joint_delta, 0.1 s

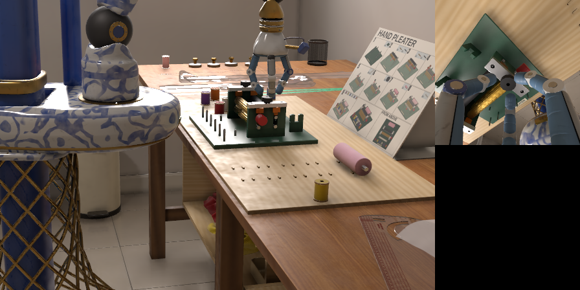R joints -31 21 -30 117 15 45 145, 454 41 944, 0 0 -100, -88 -47 0, 34, tips 0 -28 146, 23 7 145, -16 15 145. Torso joints 536. Base. Camera 296 -1752 1338, 2 96 -29, 100 -1 2

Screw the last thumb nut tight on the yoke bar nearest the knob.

R515492522504486499413508t500499500i502507501m492499502 B500500500
